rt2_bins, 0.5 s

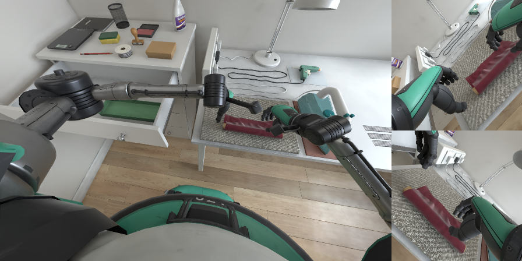R 451 -214 79, 14 5 -99, 96 24 15, 31, tips 15 24 124, 21 69 125, 4 70 125, -12 71 121, -27 72 109. L 450 -28 116, -1 1 -100, -96 27 1, 63, tips 15 -8 124, 21 -85 125, 4 -86 125, -13 -86 122, -28 -88 109. Base. Camera 126 13 534, 48 10 -87, 17 -99 -2

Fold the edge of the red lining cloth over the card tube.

0 90 165 122 141 70 115 171 128 128 128 128 128 128 128 128 128 128 128 128 128 128 128 114 148 138 127 124 128 89 128 128 128 128 128 128 128 128 128 128 128 128 128 128 128 128 128 128
